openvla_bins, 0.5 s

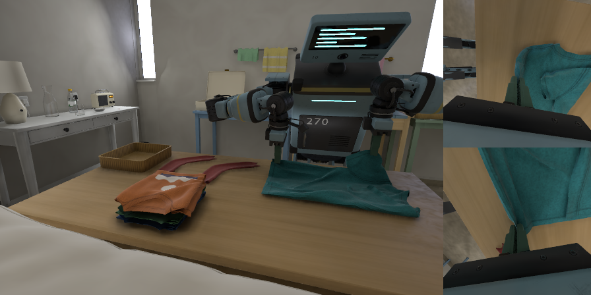R 205 43 916, 5 91 40, -34 39 -86, 3. L 504 12 830, 5 92 39, -33 38 -86, 4. Base. Camera 354, 0 -96 -27

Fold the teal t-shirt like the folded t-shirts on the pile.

123 129 112 143 130 122 10 116 131 92 141 129 124 14 128 128 128
